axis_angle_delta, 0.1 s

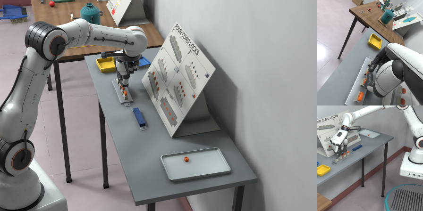R 639 287 36, 0 0 -100, 33 94 0, 0, tips 25 54 154, 27 75 153, 9 62 97, -14 59 86, -31 57 78. Base. Camera -268 -1226 1077, 49 68 -55, 82 -58 1

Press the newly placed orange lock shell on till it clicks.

position: 0.0 0.1 -0.5; rotation: -0.88 0.42 0.24 0.2; thumb: 0.0 0.0 0.1; index: -0.1 0.3 0.3; middle: 0.0 0.0 0.1; ring: 0.0 0.0 0.0; little: 0.1 0.0 0.1
base: 0.0 0.0 0.0
